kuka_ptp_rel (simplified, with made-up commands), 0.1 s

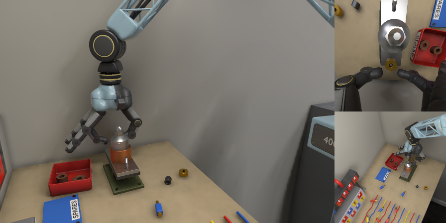R joints 44 39 17 100 -15 44 -29, 646 -354 75, 1 1 -100, 99 16 1, 34, tips 0 -30 158, 30 125 157, 0 27 160, -30 123 158. Torso joints 502. Camera 666 325 368, -25 -92 -29, -97 26 0

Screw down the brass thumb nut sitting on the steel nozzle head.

PTP_REL {A1 -0.32, A2 -0.07, A3 0.69, A4 0.38, A5 -0.68, A6 -0.07, A7 1.42}
GRIP(33.4)
